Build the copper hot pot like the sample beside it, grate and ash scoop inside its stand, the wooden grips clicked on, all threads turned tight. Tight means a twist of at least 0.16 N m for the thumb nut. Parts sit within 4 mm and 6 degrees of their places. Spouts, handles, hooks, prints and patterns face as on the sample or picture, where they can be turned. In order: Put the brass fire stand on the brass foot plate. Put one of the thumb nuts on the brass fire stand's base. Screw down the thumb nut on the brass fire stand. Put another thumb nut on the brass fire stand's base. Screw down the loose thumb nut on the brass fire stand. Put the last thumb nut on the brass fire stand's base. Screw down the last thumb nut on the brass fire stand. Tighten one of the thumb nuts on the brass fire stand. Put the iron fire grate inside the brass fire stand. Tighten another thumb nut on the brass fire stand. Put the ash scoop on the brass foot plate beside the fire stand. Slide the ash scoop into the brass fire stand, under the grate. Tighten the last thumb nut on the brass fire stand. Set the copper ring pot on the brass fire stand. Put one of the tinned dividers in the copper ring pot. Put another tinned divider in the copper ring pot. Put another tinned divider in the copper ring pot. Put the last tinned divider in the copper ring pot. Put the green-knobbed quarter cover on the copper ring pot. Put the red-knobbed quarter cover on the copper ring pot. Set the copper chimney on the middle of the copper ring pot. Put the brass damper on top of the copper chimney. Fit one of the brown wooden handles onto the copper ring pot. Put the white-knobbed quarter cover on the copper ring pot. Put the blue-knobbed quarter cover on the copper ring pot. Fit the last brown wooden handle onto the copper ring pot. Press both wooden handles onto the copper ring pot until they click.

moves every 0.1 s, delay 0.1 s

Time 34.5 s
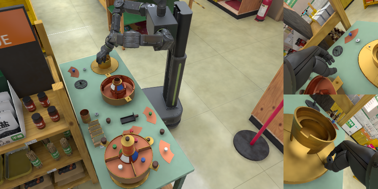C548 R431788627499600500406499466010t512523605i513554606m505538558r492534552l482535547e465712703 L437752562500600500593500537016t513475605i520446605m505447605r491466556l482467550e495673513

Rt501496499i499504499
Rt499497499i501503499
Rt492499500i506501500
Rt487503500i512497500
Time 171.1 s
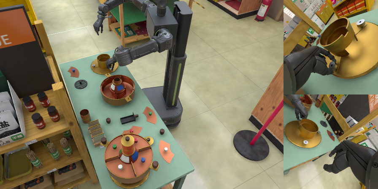C548 R419752661500600500444500417017t513519604i513560606m506536562r492533556l482533550e488699727 L447788586498600498600502500004t499473605i526449605m506463560r492467555l482468549e482709520

Lt501503500i500495500
Lt508506500i493493500
Lt513507500i487493500
Lt513505499i487496500
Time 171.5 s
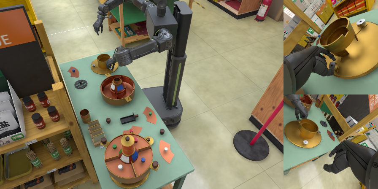C548 R419752661500600500444500417017t513519604i513560606m506536562r492533556l482533550e488699727 L447788586498600498600502500011t503477605i523443605m506463560r492467555l482468549e482709520

Lt509499499i492502499
Lt504493498i498508498
Lt501488498i501513498
Lt498488498i502512498
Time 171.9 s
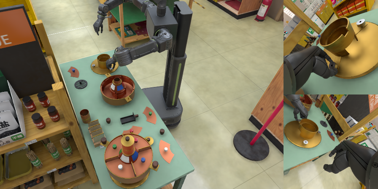C548 R419752661500600500444500417017t513519604i513560606m506536562r492533556l482533550e488699727 L447788586498600498600502500011t514477604i513444605m506463560r492467555l482468549e482709520

hold
Lt498489497
Lt497488497i503511497
Lt497487497i504512497
